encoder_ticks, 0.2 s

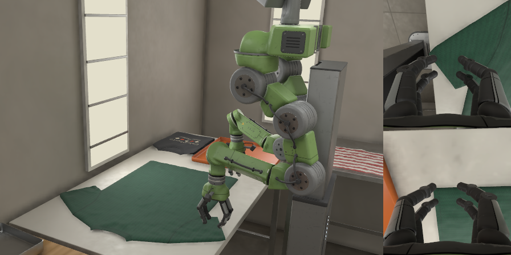R joints 27 -36 34 107 123 141 7, 270 -306 64, -8 0 -100, 0 100 0, 40, tips 18 -28 147, 18 27 147, -18 27 147, -18 -27 147. L joints -12 -59 30 124 141 117 -28, 192 174 63, 0 0 -100, 100 -1 0, 40, tips 18 28 147, 18 -28 147, -18 -28 147, -18 28 147. Torso joints 788. Base. Camera -254 1373 779, 40 -87 -28, -90 -42 3
2358,1640,2434,3269,3448,3653,2132,40,18,-28,147,18,27,147,-18,27,147,-18,-27,147,1913,1378,2391,3460,3648,3380,1733,40,18,28,147,18,-28,147,-18,-28,147,-18,28,147,788,0,0,2048

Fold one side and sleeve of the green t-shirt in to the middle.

2358,1639,2447,3235,3466,3623,2154,40,18,-28,147,18,28,147,-18,28,147,-18,-28,147,1918,1406,2350,3464,3655,3367,1734,40,18,28,147,18,-28,146,-18,-28,146,-18,28,146,785,0,0,2048
